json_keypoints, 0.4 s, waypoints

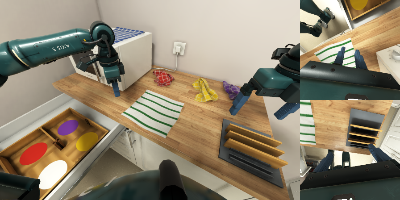R 361 -255 348, 0 0 -100, 1 -100 0, 110. L 460 204 298, 0 0 -100, 87 50 0, 30. Base. Head 8 42. Camera 112 12 583, 73 10 -67, 14 -99 0
{"right": {"points": [360.2, -254.8, 468.3, 360.1, -190.3, 348.0, 361.2, -320.3, 348.7]}, "left": {"points": [459.4, 203.1, 418.3, 481.5, 216.1, 298.4, 437.9, 190.9, 298.2]}, "base": [0.0, 0.0, 0.000], "head": [0.141, 0.735]}

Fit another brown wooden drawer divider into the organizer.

{"right": {"points": [360.6, -255.5, 468.3, 360.6, -190.4, 348.4, 360.6, -320.4, 348.3]}, "left": {"points": [459.1, 203.0, 418.5, 481.5, 215.8, 298.6, 437.7, 191.0, 298.4]}, "base": [0.5, -0.3, -0.240], "head": [0.144, 0.733]}
